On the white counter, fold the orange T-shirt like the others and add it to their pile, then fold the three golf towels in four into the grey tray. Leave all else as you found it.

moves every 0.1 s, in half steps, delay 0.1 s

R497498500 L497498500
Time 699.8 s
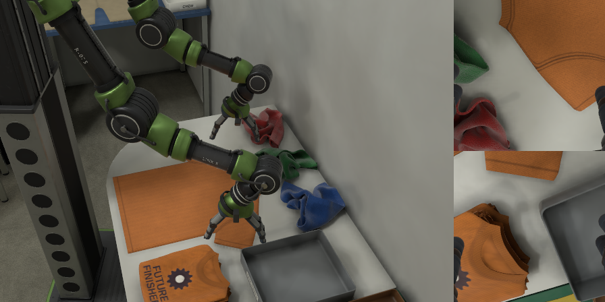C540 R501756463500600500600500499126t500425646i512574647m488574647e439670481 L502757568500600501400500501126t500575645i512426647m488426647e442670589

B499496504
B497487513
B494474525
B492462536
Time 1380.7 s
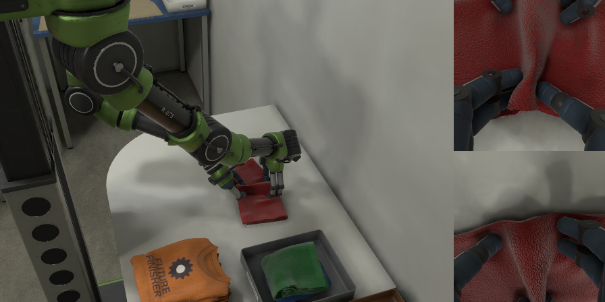C540 R530781535495600497527499404053t500465645i512535646m488535647e481680472 L507781528553581523527509404013t500515643i512485645m488484644e395698543

Rt500533488i500473493m500473493 Lt500513502i500488501m500489502
Rt500526490i500478494m500478494 Lt500514502i500487501m500487502
Rt500511497i500488497m500488497 Lt500512501m500486502
Rt500502502i500495500m500495500 Lt500509501m500488502
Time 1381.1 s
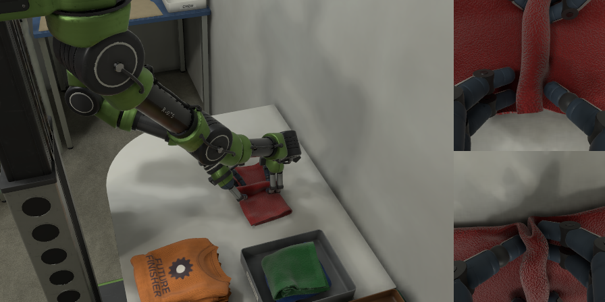C540 R530782535495600497527498404008t500490638i512515642m488515642e481680472 L507781528553582523527509404027t500523645i512478646m488480645e395698543

Rt500498504i500499502m500499502 Lm500490502
Rt500496504i500500502m500500502 Lt500505500m500492501
Ri500500501m500500501 Lt500499500i500502500m500500501
Rt500495502i500503501m500502501 Lt500488497i500509498m500509499
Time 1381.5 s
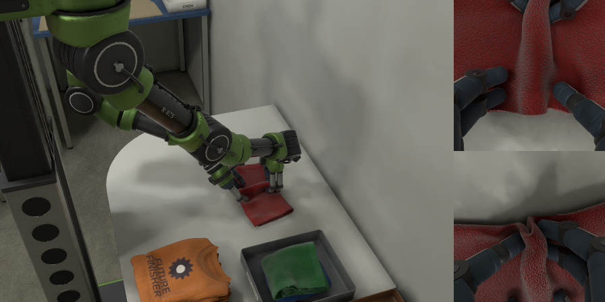C540 R530781535495600497527498404010t500488641i512515644m488515645e481680472 L507781528553581523527509404044t500532646i512471647m488470646e395698543

Rt500490502i500508501m500507501 Lt500475492i500518495m500519495
Rt500487503i500511502m500511502 Lt500468486i500524491m500527491
Rt500488502i500510501m500511501 Lt500479491i500518494m500521494
Rt500490501i500509501m500510501 Lt500493499i500508499m500510499
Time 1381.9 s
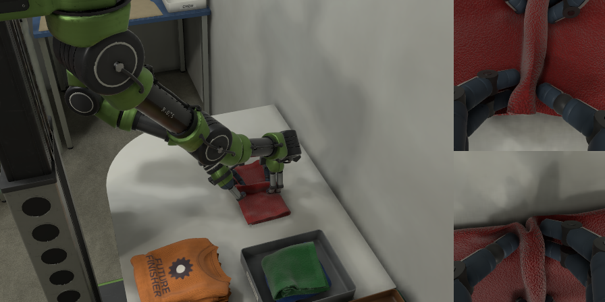C540 R530781535495600497527499404023t500480644i512520645m488520646e481680472 L507781528553582523526510404009t500511639i512486642m488483643e395698543

Rt500492501i500507501m500508501 Lt500499502i500503501m500503501
Rt500494501 Lt500502503i500500502m500500502
Ri500504501 Lt500503503
Rt500504500i500498500m500497500 Lt500503502i500500501m500499501
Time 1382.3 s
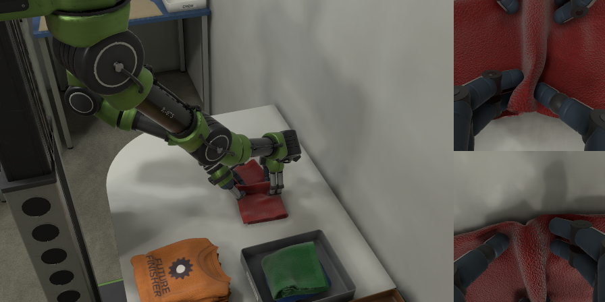C540 R530781535495600497527499404039t500471645i512528646m488528646e481680472 L507781528553581523527509404009t500512641i512486644m488486644e395698543

Rt500518495i500487497m500486497 Lt500505502i500497501m500496502
Rt500529488i500477493m500477493 Lt500509502i500492501m500492502
Rt500529486i500475491m500476491 Lt500509502i500491501m500491502
Rt500515494i500485496m500485496 Lt500508502m500490503
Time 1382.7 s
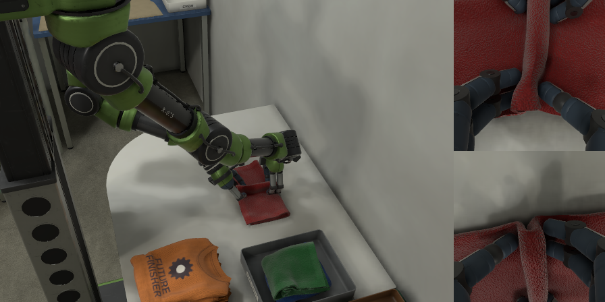C540 R530782535495600497527498404014t500486641i512517644m488517644e481680472 L507781528553582523527509404017t500518644i512482646m488485644e395698543

Rt500506499i500493499m500493499 Lt500506502m500490503
Rt500505500i500494500m500495500 Lt500498500i500503500m500498502
Rt500499502i500500501m500500501 Lt500490497i500508498m500505499
Rt500492504i500505502m500506502 Lt500482493i500514496m500511497
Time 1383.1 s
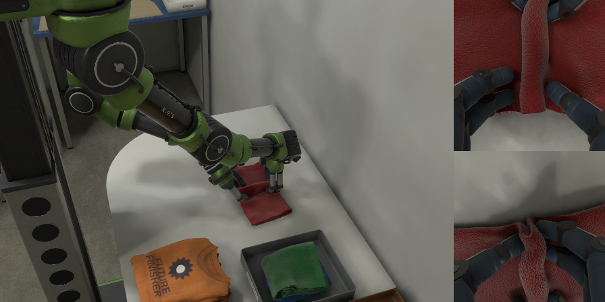C540 R530782535495600497527498404007t500489641i512514644m488513644e481680472 L507781528553581523527509404029t500524646i512477646m488479646e395698543

Rt500489504i500507502m500507502 Lt500483493i500513496m500513496
Rt500489504i500507502m500508502 Lt500492498i500507499m500508499
Rt500491503i500507502m500507502 Lt500499501i500501501m500504501
Rt500497501i500503501m500503501
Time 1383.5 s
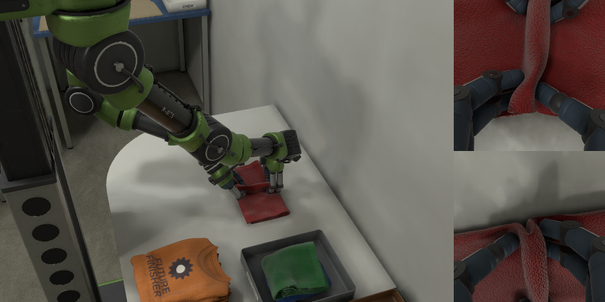C540 R530781535495600497527499404019t500482644i512518645m488517645e481680472 L507781528553581523527510404009t500512641i512487644m488485644e395698543

Rt500507498i500495499m500495499 Lt500499500m500503500
Rt500515495i500488497m500488497 Lt500500501i500501500m500502500
Rt500521491i500483494m500483494 Lt500501501i500500501m500501500
Rt500515494i500487496m500487496 Lt500502501i500499501m500500501
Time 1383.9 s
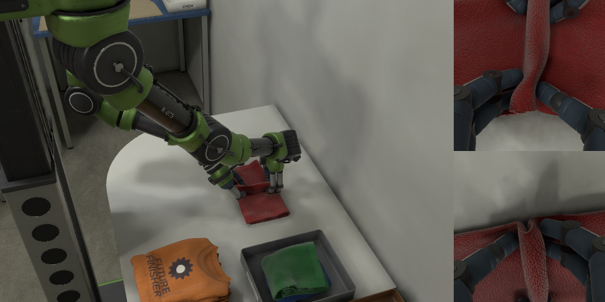C540 R530781535495600497527499404015t500484644i512516645m488516645e481680472 L507781528553581523527510404011t500514643i512486645m488486645e395698543

Lt500500501i500501500m500501501
Rt500512495i500490497m500490497 Lt500495498i500505498m500505499
Lt500489496i500509497m500509498
Rt500511496i500491497m500491497 Lt500491496m500508498
Rt500510496i500492497m500492497 Lt500493497i500505498
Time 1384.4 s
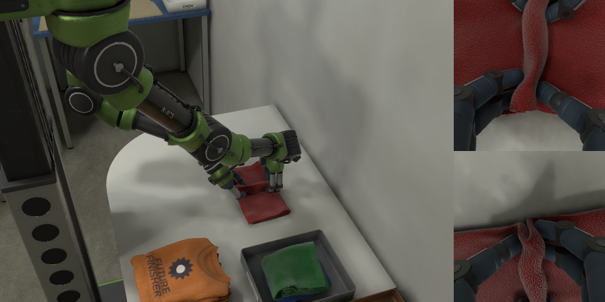C540 R530781535495600497527498404007t500488642i512512645m488512645e481680472 L507781528553581523527510404009t500512643i512487645m488486645e395698543

Rt500518491i500485494m500486494 Lt500486494i500511496m500512496
Rt500524487i500480491m500481491 Lt500478488i500518492m500519492
Rt500524486m500480491 Lt500475486i500520491m500521491
Ri500480491 Lt500475485i500520490m500522490
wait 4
R498498499 L496502499
R498496499 L497498498
R498490499 L497492498500498500500
R498484499500498500500 L497484498
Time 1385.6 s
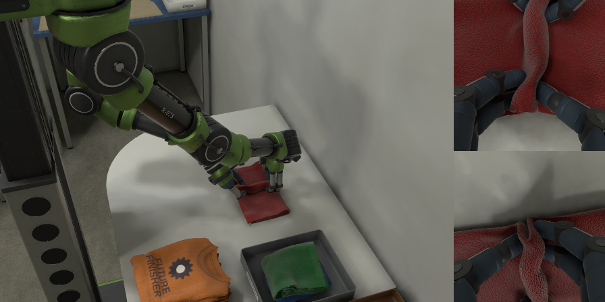C540 R530781535495600497527498404005t500489642i512512644m488511644e481681472 L507781528553582523527510404005t500511643i512489645m488489644e395698543

R497476500500496500500 L497476498500498500500
R497470500 L497470498500496500500m500520491
R497466500 L498466496
R500464500500498500500 L498464496
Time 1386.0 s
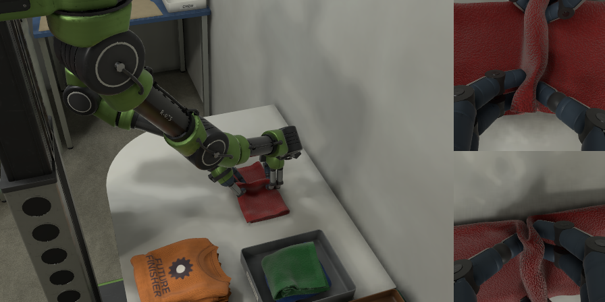C540 R530778535495600497528498404005t500489642i512512644m488511644e479682470 L507777528553582524528510405005t500511643i512489645m488489645e393697543

R498462499 L498462496500498500500i500520491
R498462499500498500500 L497462498
R498460499 L498460499
R498460499 L498460499
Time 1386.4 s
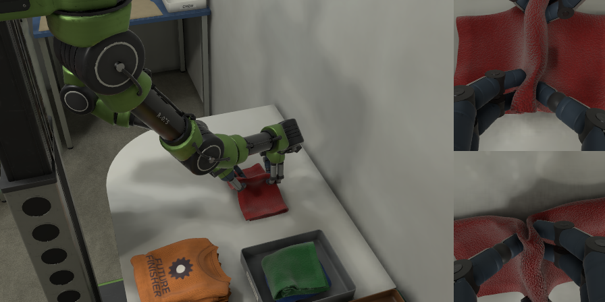C540 R530772535495600497529498404005t500489642i512512644m488511644e476685468 L507772528552582524529510405005t500511643i512489645m488489645e391697544

R498458499 L498460499
R500458500 L497458498
R500456500 L498458499
R500456497 L498456496500502500500
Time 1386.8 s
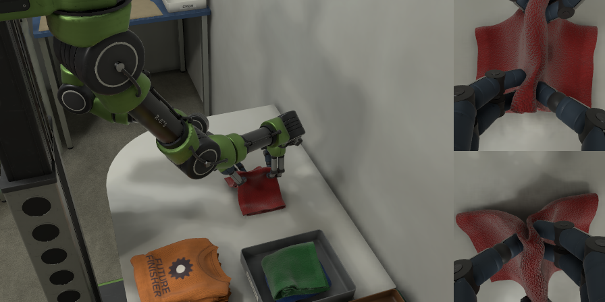C540 R530765535495600497530498404005t500489642i512512644m488511644e474686466 L507764528552582525530510405005t500511643i512489645m488489645e390697544

R500456493503504500500 L500456497500504500500
R504454488503508500500 L499454494502508501500
R506452482503512500500 L502452491503512500500
R508452476502516501500 L503452490503516500500
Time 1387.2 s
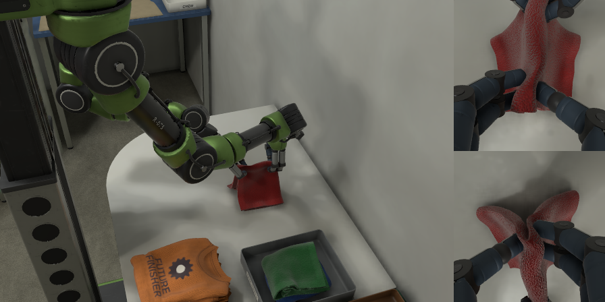C540 R531758534495600498527499404005t500489642i512511644m488511644e472688464 L507757528553582523527510404005t500511643i512489645m488489645e388697544

R508452473503518502500 L504452488503518500500
R511452473504518501500 L506452489503518500500
R511456473504518501500 L506456489503518500500
R510460475503518500500 L506460489503518500500
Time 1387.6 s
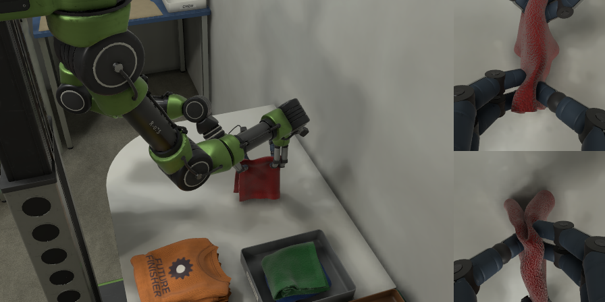C540 R532750530495600500518501402005t500489642i512511644m488511644e470690460 L508750526555581519517512402005t500511643i512489645m488489645e389697544

R506470479502514501500 L502470491502514501500
R504480485500510500500 L500478493502510501500
R502488491
L500494497
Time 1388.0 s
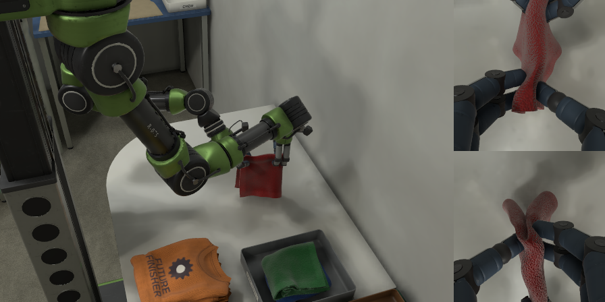C540 R533745527495600501510502401005t500489642i512511644m488511644e468691458 L509745525556581516510513401005t500511643i512489645m488490644e390697544

L498496499
hold
hold
hold
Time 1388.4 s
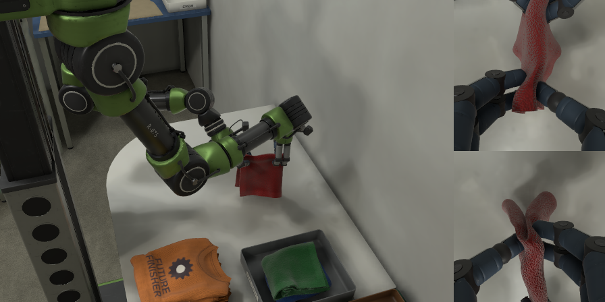C540 R533745527495600501510502400005t500489642i512511644m488511644e468691457 L509744524556581516510513401005t500511643i512489645m488490644e390697544

hold
hold
hold
R500496497502502501500 L500498497500502500500
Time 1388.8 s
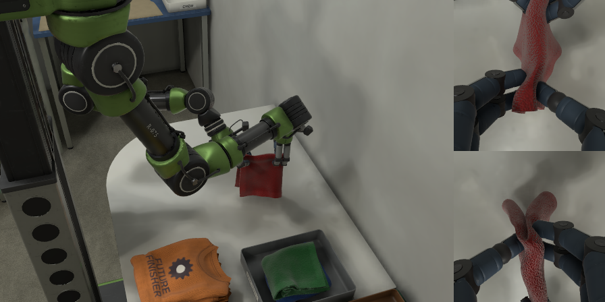C540 R533745527495600501510502400005t500489642i512511644m488511644e468691457 L509744524556581516510513401005t500511643i512489645m488490644e390697544

R502496491503504500500 L501496496501504498500
R504492485503510500500 L503492492503510500500
R507490478503514500500 L505490491503514500500
R510486470503518500500 L508486486504518501500
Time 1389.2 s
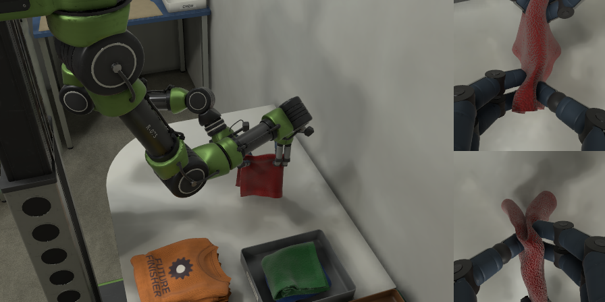C540 R534744525495600502507503400005t500489642i512511644m488511644e468691457 L510744524557581515507514401005t500511643i512489645m488490644e391697543

R514484463504522501500 L511484483504522501500m500520491
R516482457506528499500 L514480478506528499500
R516480449506532499500 L515480477506530499500
R517478445506532499500 L520478475506532499500
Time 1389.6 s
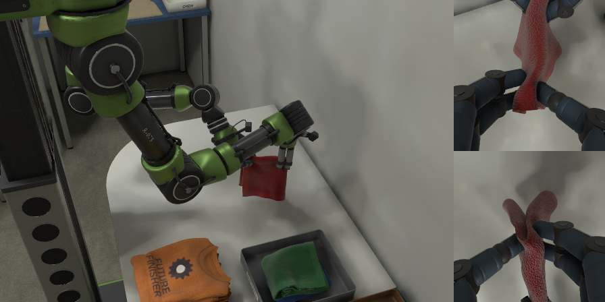C540 R536742520495600505496505400005t500489642i512511644m488511644e465693453 L512742521558581511496516401005t500511643i512489645m488490644e394697543

R518478441506534499500 L521478473506534499500
R521478440507534498500 L525478471506534499500
R519480439507534498500 L524480468506536499500
R519482439507534498500 L527482468506534499500
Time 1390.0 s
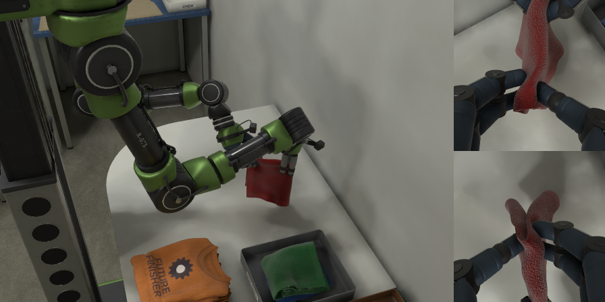C540 R539738510497599510475509404004t500489642i512511644m488511644e461695448 L516738516560580501476519405004t500511643i512489645m488490644e400698542

R518484438504534498500 L526482467507534498500
R519486439504532498500 L527486465507532498500
R519488439504532498500 L528488464505532496500
R519490439505532496500m500481491 L530490465504532498500
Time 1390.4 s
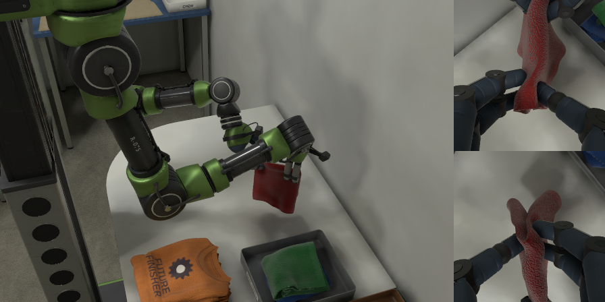C540 R542736501500599513460512409004t500489642i512511644m488511644e457696444 L520736511560580494460523411004t500511643i512489645m488490644e408698541

R516494439504530498500 L530494465504532498500
R518496438504530495500 L531496463504530498500
R518498438502530497500 L532496462504530498500
R518498438502530497500 L532498459504528498500
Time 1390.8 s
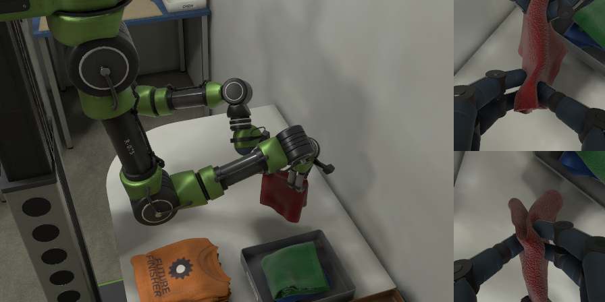C540 R546735490504599516443515419004t500489642i512511644m488511644e453697441 L526735504559579484444526421004t500511643i512489645m488491644e417698540

R519496439502528497500 L532498459504528498500
R519496439502528497500 L533498457502528497500
R519498439502528497500 L535496458502528497500
R519498439502528497500 L536496457502528497500
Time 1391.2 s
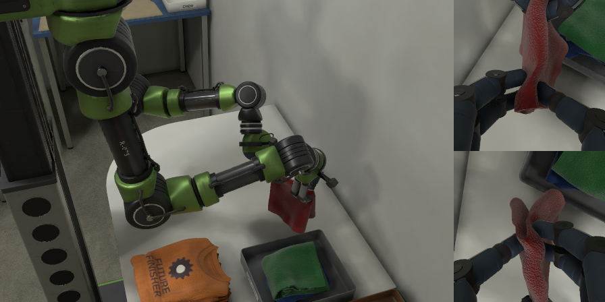C540 R549735481508598516432517428004t500490642i512511644m488511644e450698439 L531735498557579477434528430004t500511643i512489645m488491644e426696538

R518498438504528495500 L536498457502526497500
R518498438502526497500 L534498456502526497500
R518498438502526497500 L535498454502526497500
R519498439502526497500 L538498454502526497500
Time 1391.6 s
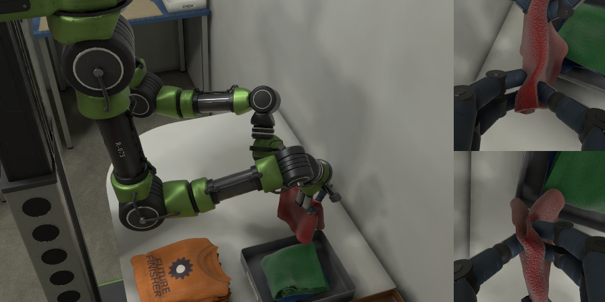C540 R552735470512598516422520441004t500490642i512511644m488511644e447698437 L538734489554578469424530443004t500511643i512489645m488491644e436693535

R519498439501526496500 L538498454502526497500
R519498439501526496500 L538498451502524497500
R521498440501524496500 L537498452502524497500i500520491
R520498442501522496500 L537498452502522497500
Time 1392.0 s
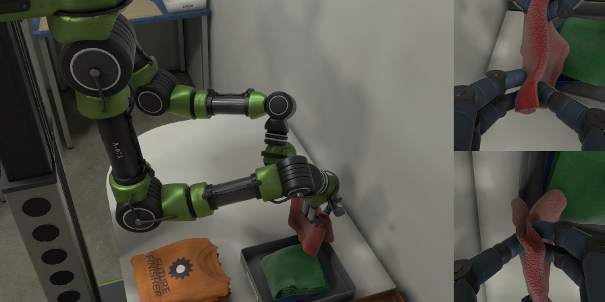C540 R556735461516597516415522452004t500490642i512511644m488511644e446698437 L544734482551578463417532454004t500511643i512489645m488491644e446689532

R518498443501522498500 L535498454502522497500
R517498448500520497500 L533498457502518497500
R517498452500518497500 L530498460501516496500
R513496460500514497500 L526498467500514497500
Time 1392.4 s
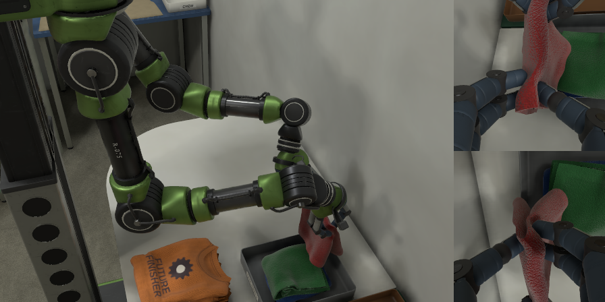C540 R559735450520597514410523464004t500490642i512511644m488511644e447698436 L551734472547577457413534465004t500511643i512490645m488491644e456683527

R511496466501512498500t500523487 L521498473500512497500
R508496476 L515498481501508498500
R505498484500506500500 L509498489501506498500
L504498495
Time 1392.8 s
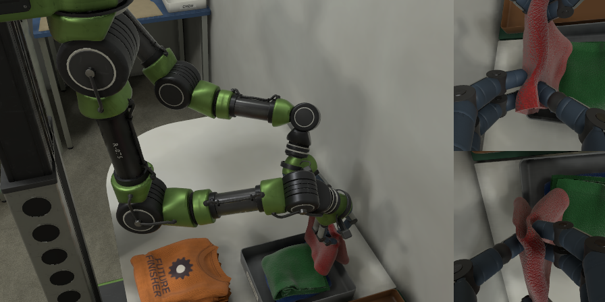C540 R562735444521597513408524470004t500490642i512511644m488511644e448698436 L554734467545577454411535471004t500511643i512490645m488491644e462678524

hold
L498498503500500500500
hold
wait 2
R500500500 L500500503
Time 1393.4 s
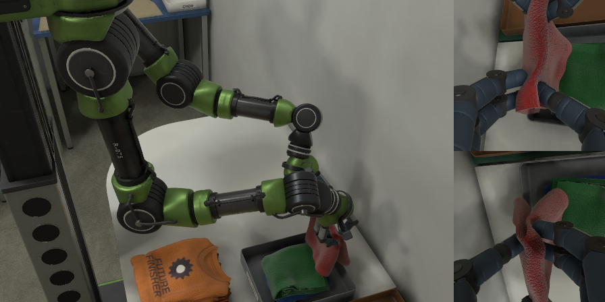C540 R562735444521597513408524470004t500490642i512511644m488511644e448698436 L555734467544577454411535472004t500511643i512490645m488491644e463677524

R502500501
R504502501501502498500 L505504504
R509506502 L509506505
R512510501 L512510504501500498500
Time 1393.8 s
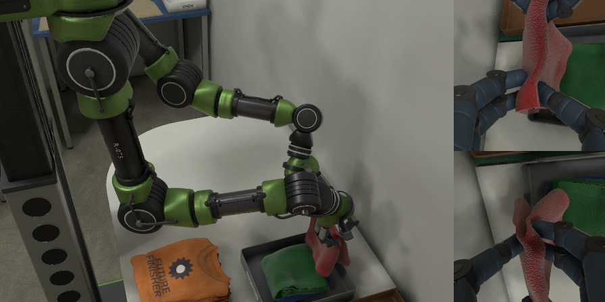C540 R563735444521597513408524470004t500490642i512511644m488511644e449698436 L555735467544577454411535472004t500511643i512490645m488491644e464676523

R514514501500500497500 L514514505
R513516503 L512516504
R510520500500500497500 L509520505501500496500
R504522501 L503524502
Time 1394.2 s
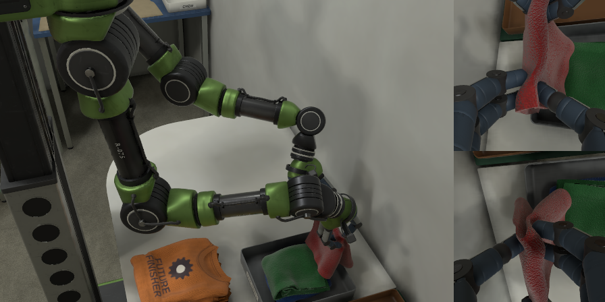C540 R565738444522597513408525471004t500490642i512511644m488511644e450698436 L558737467545577454411535472004t500511643i512490645m488491644e467674523

R498526499501502496500 L498528503
R493528500 L493528502502500497500
R490530497501502496500 L489530501
R485526496502500497500 L484528498502500497500
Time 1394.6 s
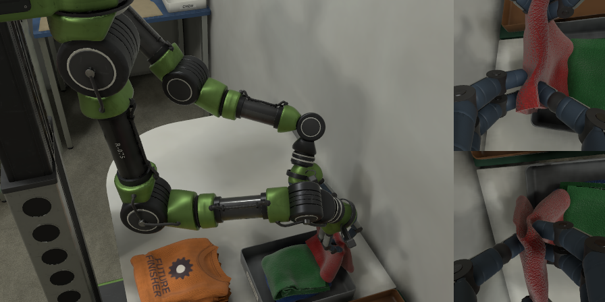C540 R566742444524596513408526471004t500490642i512511644m488511644e450698436 L558742467546576454411537472004t500511643i512490645m488491644e467673523

R479524494502500497500 L480524497501500496500
R473520492501500496500 L472520494
R467516490501500496500 L466518492501500496500
R463514489501500496500 L462516491501500496500
